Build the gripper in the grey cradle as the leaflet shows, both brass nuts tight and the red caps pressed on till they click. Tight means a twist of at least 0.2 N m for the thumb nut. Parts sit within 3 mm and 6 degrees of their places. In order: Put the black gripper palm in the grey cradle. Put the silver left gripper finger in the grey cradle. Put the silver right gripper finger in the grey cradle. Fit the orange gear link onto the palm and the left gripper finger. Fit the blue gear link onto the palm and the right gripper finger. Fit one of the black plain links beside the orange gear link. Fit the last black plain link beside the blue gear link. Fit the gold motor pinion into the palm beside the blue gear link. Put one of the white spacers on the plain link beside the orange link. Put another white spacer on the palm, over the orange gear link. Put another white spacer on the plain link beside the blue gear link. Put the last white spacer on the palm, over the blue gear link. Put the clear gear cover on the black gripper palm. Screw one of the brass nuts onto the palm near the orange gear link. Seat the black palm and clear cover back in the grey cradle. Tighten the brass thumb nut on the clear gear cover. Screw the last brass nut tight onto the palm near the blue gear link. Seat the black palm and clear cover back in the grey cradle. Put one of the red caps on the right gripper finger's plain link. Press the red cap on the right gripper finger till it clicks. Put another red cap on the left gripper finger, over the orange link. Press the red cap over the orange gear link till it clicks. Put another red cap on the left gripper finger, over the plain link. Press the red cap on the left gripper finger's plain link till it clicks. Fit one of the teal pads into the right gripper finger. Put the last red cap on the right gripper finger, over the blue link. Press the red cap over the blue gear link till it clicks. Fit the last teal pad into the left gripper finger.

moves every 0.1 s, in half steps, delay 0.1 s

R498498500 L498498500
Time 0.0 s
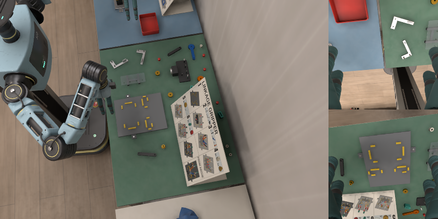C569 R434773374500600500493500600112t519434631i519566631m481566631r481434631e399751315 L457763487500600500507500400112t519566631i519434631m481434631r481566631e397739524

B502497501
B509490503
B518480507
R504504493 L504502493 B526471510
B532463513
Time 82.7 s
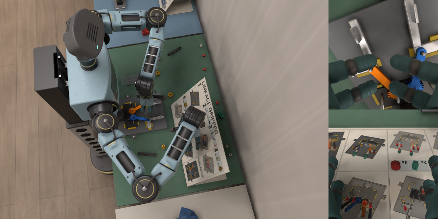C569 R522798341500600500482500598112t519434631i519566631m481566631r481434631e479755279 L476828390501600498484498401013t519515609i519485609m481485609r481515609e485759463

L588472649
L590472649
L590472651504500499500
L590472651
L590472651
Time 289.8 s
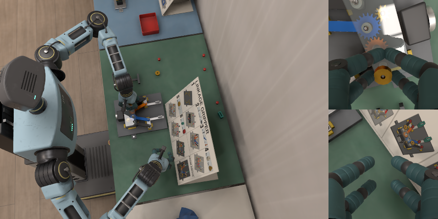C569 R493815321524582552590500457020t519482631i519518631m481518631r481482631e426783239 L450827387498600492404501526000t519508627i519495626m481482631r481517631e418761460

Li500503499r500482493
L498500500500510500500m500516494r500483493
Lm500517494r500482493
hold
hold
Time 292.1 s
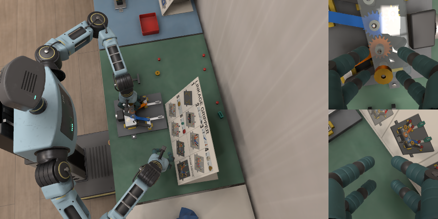C569 R494815321524582552590500457020t519482631i519518631m481518631r481482631e426783239 L452827387501600492400500491034t519525631i519475631m481474631r481526631e418762460

L515500509500352498500
L514498513500352498500
L510498516500350498500
L507498519500350500500
L503500520500350500500
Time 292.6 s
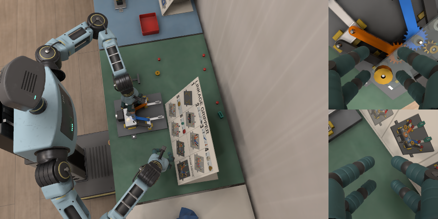C569 R494815321524582552590500457020t519482631i519518631m481518631r481482631e426783239 L455827389508600496455500410034t519525631i519475631m481474631r481526631e417764460

L499500521500350500500
L495500520502352500500
L490500519502352500500
L487500515502352500500e501514496
L485500514501350498500e499514496
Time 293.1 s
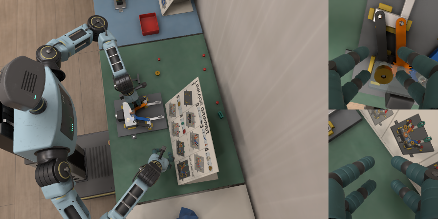C569 R494815321524582552590500457020t519482631i519518631m481518631r481482631e426783239 L455827393507600504544500410034t519525631i519475631m481474631r481526631e416768459

L482500511502350500500e499516496
L479500507500350500500e497518495
L478498503500350500500
L477500499500352500500
L479500497500352500500
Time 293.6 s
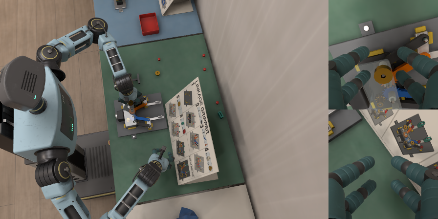C569 R494815321524582552590500457020t519482631i519518631m481518631r481482631e426783239 L451827395501600508600500492034t519525631i519475631m481474631r481526631e416771458

L482500492500352500500
L483500490500350502500
L484500485500350502500
L488498484500350502500
L491498482500350500500
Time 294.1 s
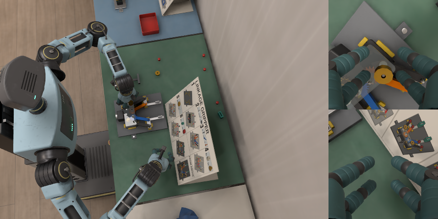C569 R494815321524582552590500457020t519482631i519518631m481518631r481482631e426783239 L448827393493600504551500586034t519525631i519475631m481474631r481526631e414776457

L496500483500358500500
L497500486500396500500
hold
hold
hold
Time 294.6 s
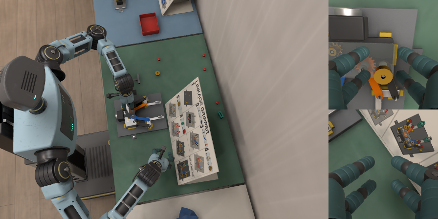C569 R494815321524582552590500457020t519482631i519518631m481518631r481482631e426783239 L447827390492600498479500598034t519525631i519475631m481474631r481526631e412781456

hold
hold
Lt500495500i500507500m500505500r500494500
Lt500498500i500503499m500502500r500498500
Lt500495499i500509497m500508498r500491498
Lt500496500i500505500m500504500r500495500
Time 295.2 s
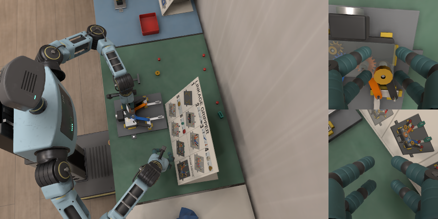C569 R494815321524582552590500457020t519482631i519518631m481518631r481482631e426783239 L447827390492600498477500597028t519522631i519478631m481477631r481523631e412781456

L498498500500502500500
L498498500500506500500t500497501i500502501m500503501r500502501
L499500502500522500500t500496500i500503500e505490503
L498500507500546500500t500496500m500501500
L499500513500584500500t500497499i500506498m500506498r500491498
